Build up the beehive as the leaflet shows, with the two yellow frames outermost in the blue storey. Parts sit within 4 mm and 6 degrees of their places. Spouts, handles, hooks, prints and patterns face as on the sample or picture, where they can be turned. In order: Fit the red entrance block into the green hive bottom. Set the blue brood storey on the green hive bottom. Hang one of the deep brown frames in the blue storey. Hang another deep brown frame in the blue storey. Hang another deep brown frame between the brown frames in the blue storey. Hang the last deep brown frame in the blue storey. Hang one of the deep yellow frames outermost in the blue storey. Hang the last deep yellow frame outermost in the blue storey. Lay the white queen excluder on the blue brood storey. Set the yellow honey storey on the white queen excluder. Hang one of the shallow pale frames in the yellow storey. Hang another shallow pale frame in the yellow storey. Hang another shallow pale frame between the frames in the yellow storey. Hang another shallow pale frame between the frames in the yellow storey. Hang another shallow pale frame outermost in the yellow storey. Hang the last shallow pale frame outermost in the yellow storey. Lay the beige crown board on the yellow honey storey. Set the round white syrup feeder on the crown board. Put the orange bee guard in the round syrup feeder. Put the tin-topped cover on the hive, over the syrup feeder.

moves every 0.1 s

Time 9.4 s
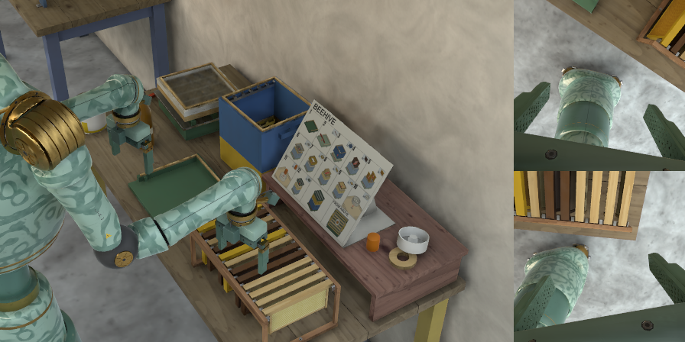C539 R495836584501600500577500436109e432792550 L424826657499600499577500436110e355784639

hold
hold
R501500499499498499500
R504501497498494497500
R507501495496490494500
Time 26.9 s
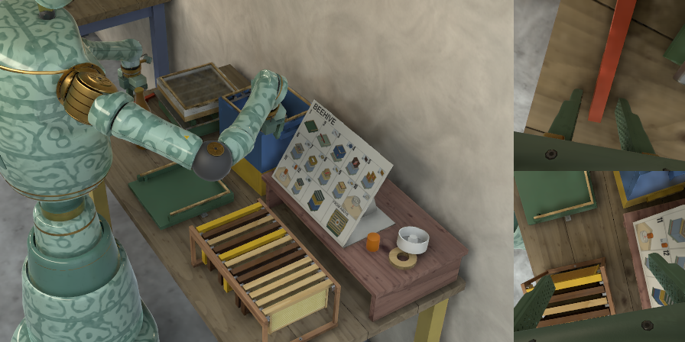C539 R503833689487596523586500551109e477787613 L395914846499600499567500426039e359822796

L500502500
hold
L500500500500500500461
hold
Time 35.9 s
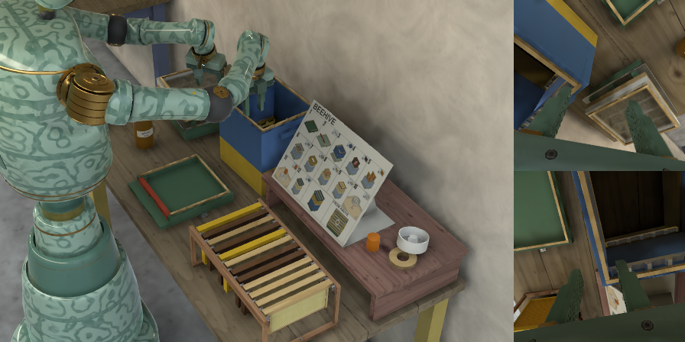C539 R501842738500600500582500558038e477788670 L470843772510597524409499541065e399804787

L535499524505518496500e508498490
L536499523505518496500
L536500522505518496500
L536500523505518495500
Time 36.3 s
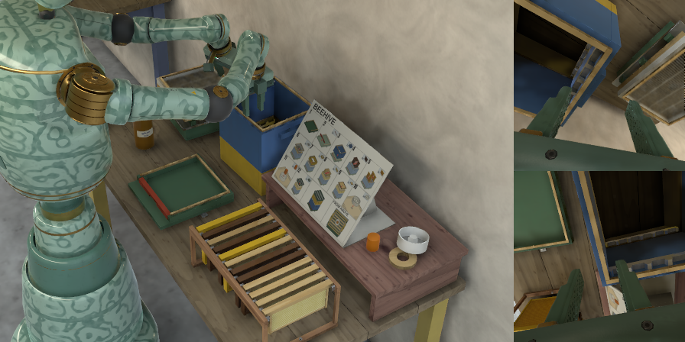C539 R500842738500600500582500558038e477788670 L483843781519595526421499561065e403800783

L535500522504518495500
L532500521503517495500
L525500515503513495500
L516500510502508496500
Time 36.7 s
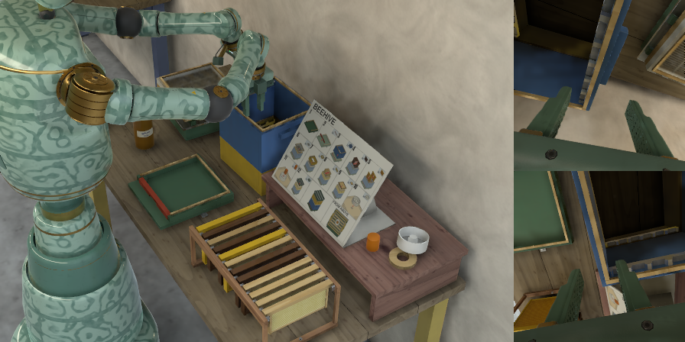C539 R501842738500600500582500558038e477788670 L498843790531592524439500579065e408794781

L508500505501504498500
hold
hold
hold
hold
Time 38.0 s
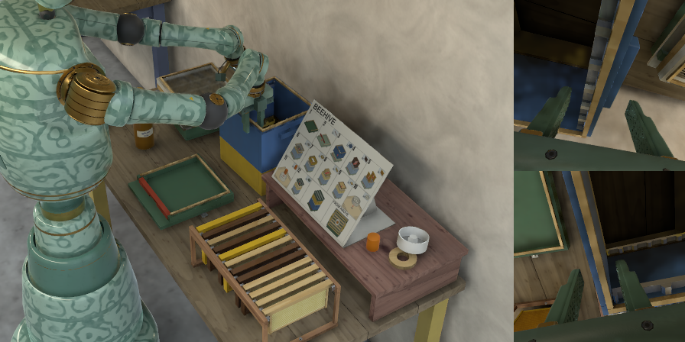C539 R501858738501600500581500558038e473795672 L500859791534591524442500581065e410797776

R499516500 L500516500
R500509499 L500508500
hold
hold
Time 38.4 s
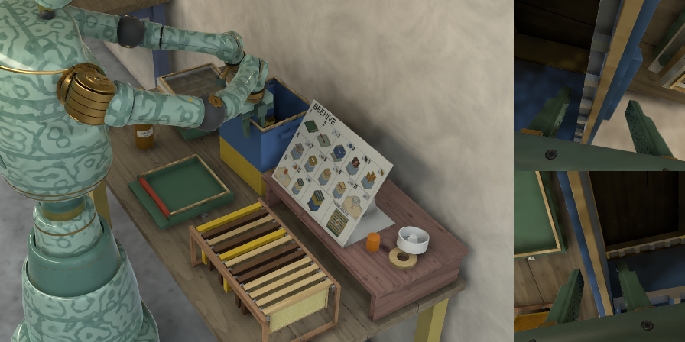C539 R501862738501600500581499558038e472797672 L500862791534591524442500582065e410798774

R499499500500500500461 L499499500500500500460
L500500500500500500460
L500500499500500500460
L500500500500499500490
L500500500500499500490
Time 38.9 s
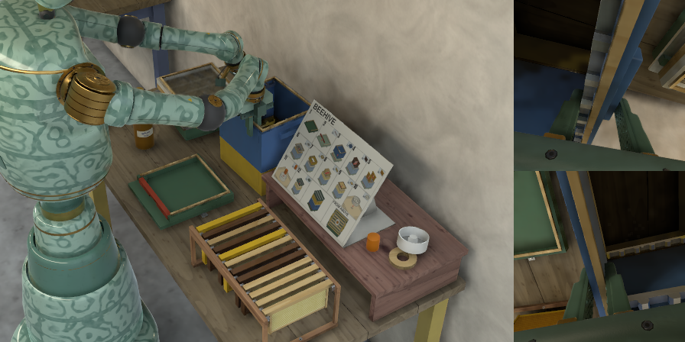C539 R501862738501600500581500558014e472797672 L500862791534591524442500581039e410797774

L500500500500500500490
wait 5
R499492500 L499492500
R496483498 L496484498
R485473493501500499500 L487473492
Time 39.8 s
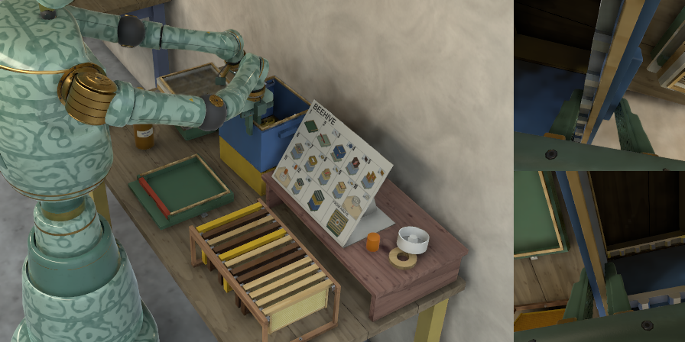C539 R500860738499600499581501558014e472796672 L499860791532592524442500581039e409798776

R471466485501501498500 L474468485
R459472480 L462473479501501498500
R455481478502500499500 L457482477e466518528
R452491476502500500500 L455492475500501499500e467518523
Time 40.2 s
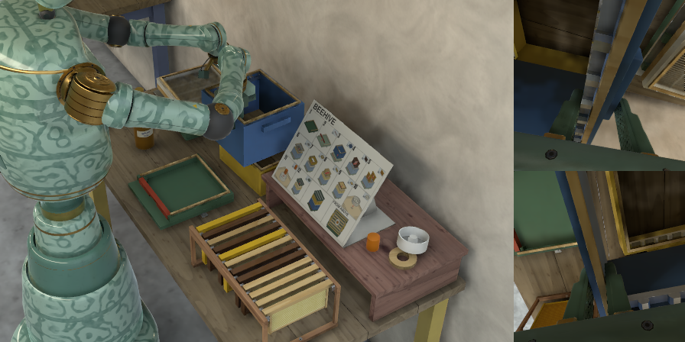C539 R486850731501600499583500556014e477795659 L486851783533591524443499582039e397805788

R451494476502501500500 L455496475500502499500e468517517
R450498476 L454500475
R451502476502500500500 L453504475500501498500
R451509476502500500500 L454510475500501499500
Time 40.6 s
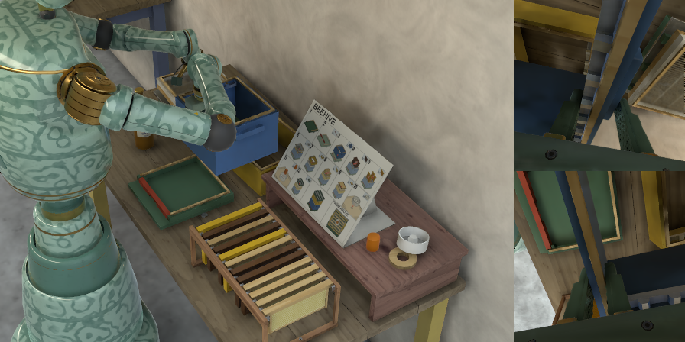C539 R466851720501600499584500555014e479797650 L467851773534591523444499583038e385812793

R453514477502501500500 L456515476500502499500
R454518478 L458520476
R457521479501500500500 L459523477
R459524480501500500500 L461526479500501499500
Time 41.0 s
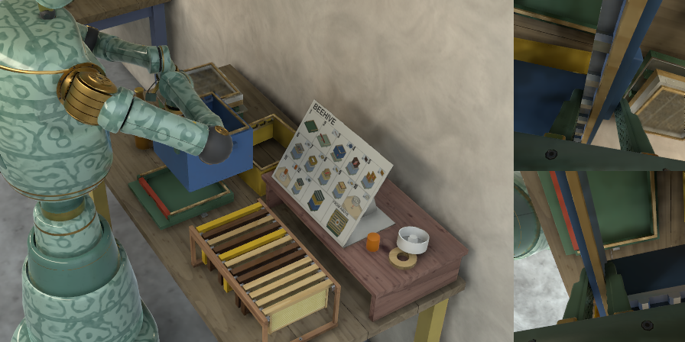C539 R447859711501600499585500553014e476803645 L449859764534591523446499584038e373818794

R463525482 L466526481500501499500
R471519486501500500500e486522492 L474519485500501499500
R481511491e489516494 L483511490500501499500
R491504496501499499500e495507497 L492504495
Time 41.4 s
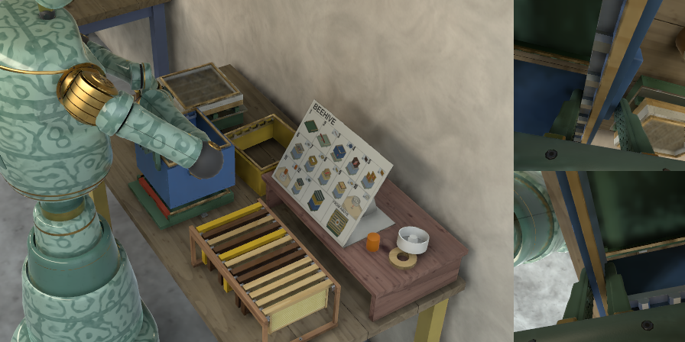C539 R435868705500600499585500552014e471811643 L438869758534591523447499585038e365823793

Re499501499
R500497500502499498500 L500497499
R500497500
hold
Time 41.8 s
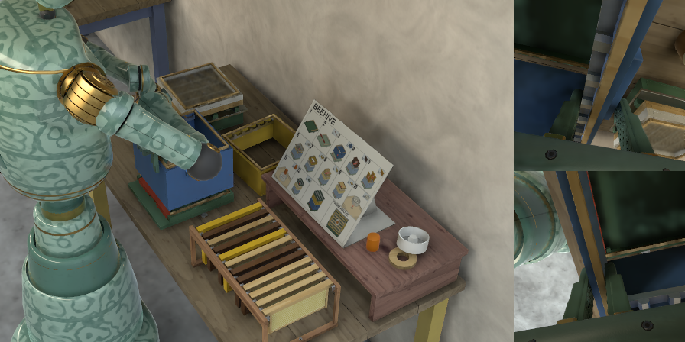C539 R435869705500600500585500552014e470812642 L437869757534591523447499585038e364823793

R500498501 L500498499
R503502501502499500500 L503501499500500500500
R505506500502499501500 L504504499501500501500
R505508500502499500500 L504506498501500501500
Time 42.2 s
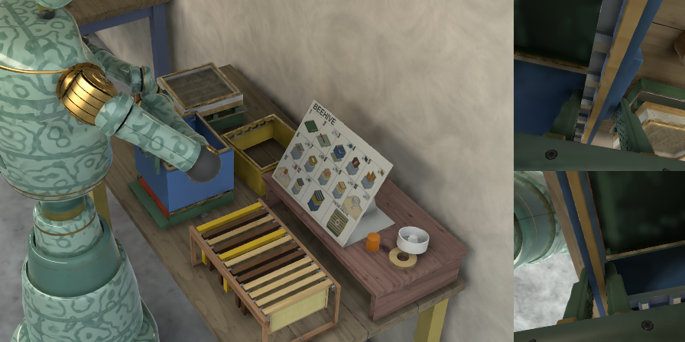C539 R436871705498600501585501552014e470813640 L438871757533592524447497585038e366823792

R502507500502499499500 L502506499
R499505501 L499504499
R497502501 L497502500
R497502501501499497500 L497502499499500498500
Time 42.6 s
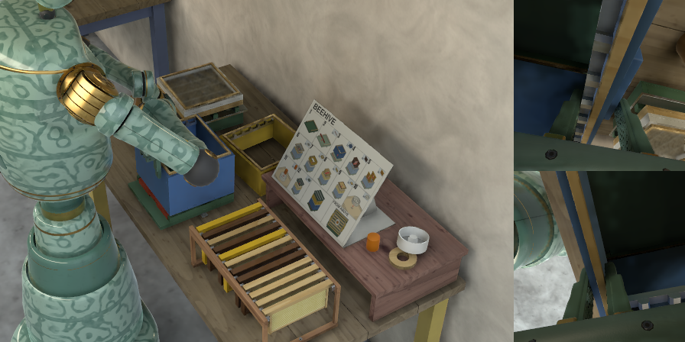C539 R436874705498600501585501552014e468814639 L438874757532592524447496585038e366824791

R497502501501499496500 L497503500499500497500
R497503501500499496500 L497504499498500496500
R498502501 L498503500
R499500500501499497500 L499500499499500498500
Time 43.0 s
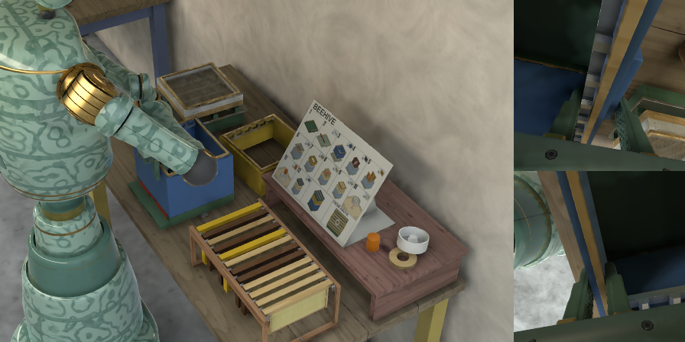C539 R435877705501600500585499552014e467816641 L437876758535591524447498585038e363824792

hold
R500498500
hold
R500501501501499499522 L500499499499500499524
hold
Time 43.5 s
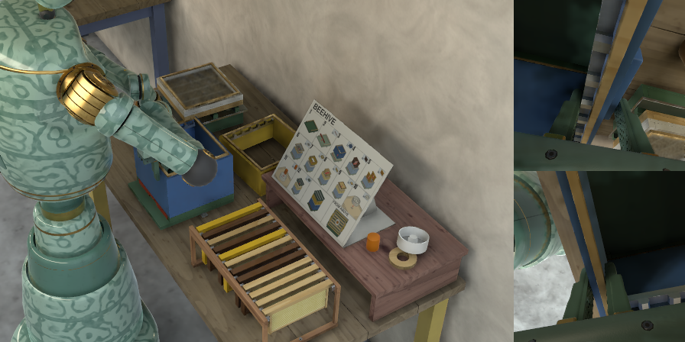C539 R435877705501600500585499552026e467816641 L437876758535591523447499585051e363824792

L500500500
hold
R500498499 L500499500
R500491499500501500500 L499491500
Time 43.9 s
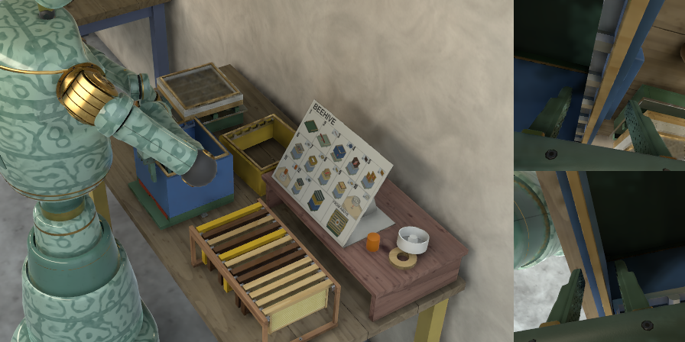C539 R435877705502600501585498553036e467816641 L437876758536591523447500585062e363824792

R502481498500502500500 L498482501500499501500
R507468493499506500500 L496473505498494504500
R513460488499510500484 L493468509495488507500
R519465483498515500500 L492470512494485508500
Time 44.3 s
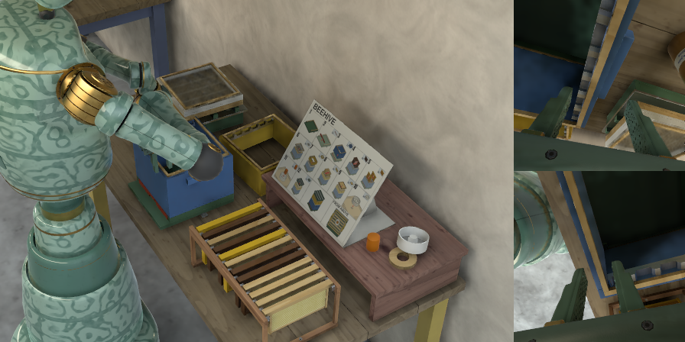C539 R437867704502600501588498548030e472809640 L436868759531592523442499582062e364822793

R522476479497518500500 L491475512493484509500
R524485478497520500500 L490479512493484509500
R524489478498520499500 L490481512492483508500
R524492478497520499500 L491483512492483508500
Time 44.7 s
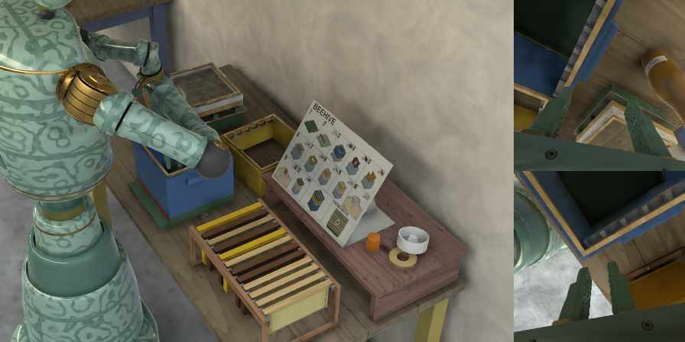C539 R447857694502600497598499520020e477800630 L432857765514597517423499564062e367818797

R524493478497520500500 L491484512491483507500e503484514
R524494478498520500500 L491484511491484506500e500484515
R524495478498520500500 L491484511490484506500e498483516
R523496478498520500500 L492484511490484505500e496483515
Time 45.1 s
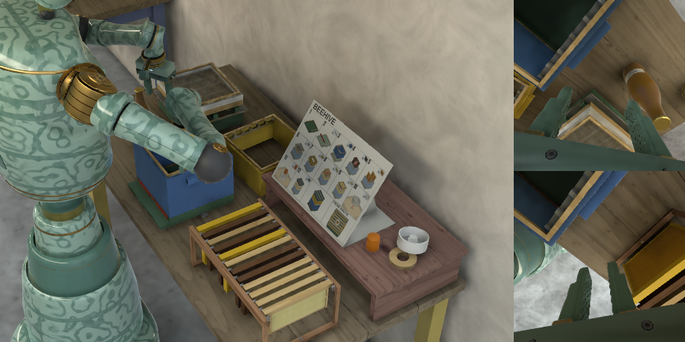C539 R457855685500600494600499491020e477794619 L429850769502600506410499545062e367812803

R523496478498519500500 L493484511490484504500
R523497478498519501500 L493484510490484504500
R524498478498520501500 L493484510489484503500
R524499478497520501500 L493484510489483503500
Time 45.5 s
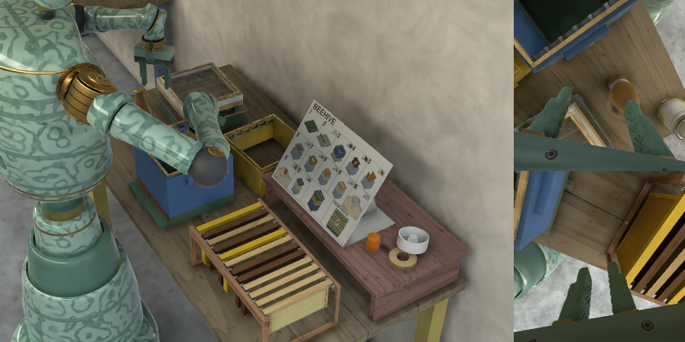C539 R466854677497600492594500467020e475789609 L426844773497600493403499525062e364805809

R523500479497520500500 L493484511489484502500
R523500479498519501500 L494483511489484501500
R523500479499519501500 L494483510489484500500
R523500478499519501500 L495483510489484500500
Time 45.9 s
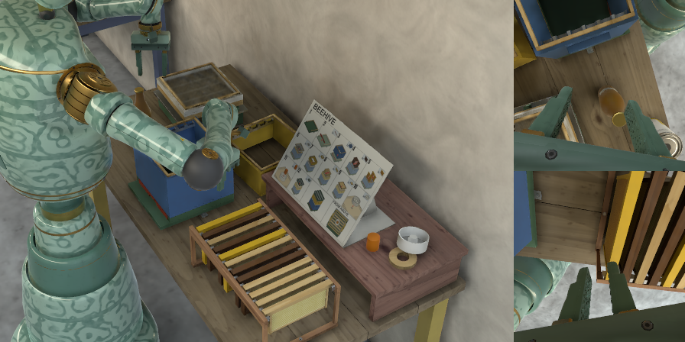C539 R477854667493599490579500439020e473785602 L423837778500597475400499499062e356801813

R523501479498520501500 L495484510489484499500e480495505
R522503480498520501500 L495484511489484498500e478496504
R521505481499518501500 L495483511490484498500e477495503
R516506485499513501500 L496483511490484497500
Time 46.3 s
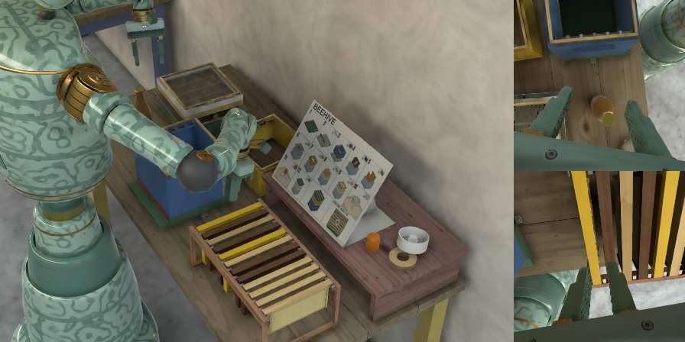C539 R486855658488599491559500419020e470782597 L421830783509592461403499475062e347798815

R510507490499508501500 L496483511490484497500
R504506496 L496484512490484496500
R501502499500501499500 L497484511491485496500
L497487508493489496500
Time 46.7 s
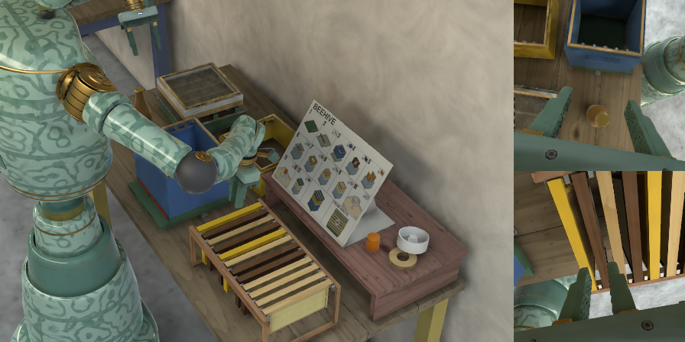C539 R489857656487599491553500415020e470783596 L420823788524585452411499454062e337795816

L498491505495493497500
hold
L500499501499499500500
hold
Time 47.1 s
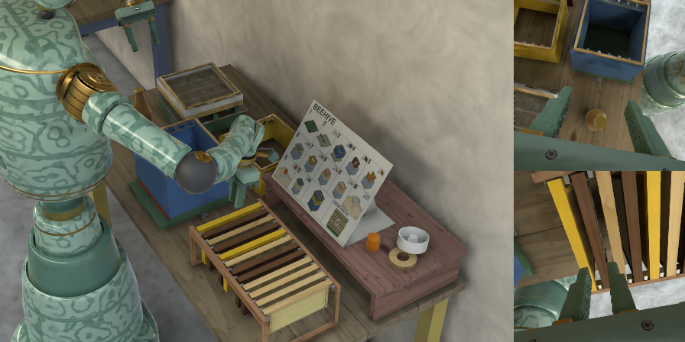C539 R489857656487599491552499415020e470782596 L420821789529582450415499448062e333794816

hold
hold
hold
R499506501
R499514501500500501500
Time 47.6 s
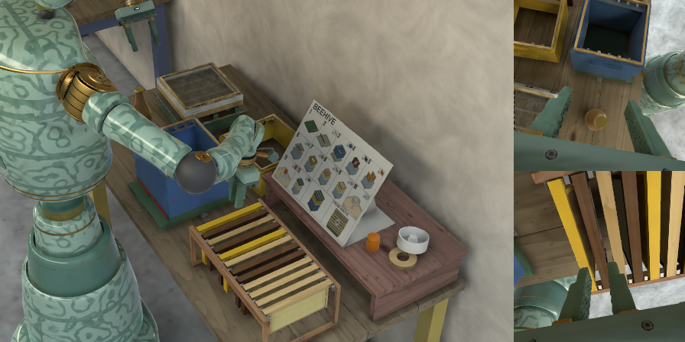C539 R489858656487599491553499415020e470783597 L420821789529582450415499448062e333794816

R499526500
R499534500
R499534501
R499528501
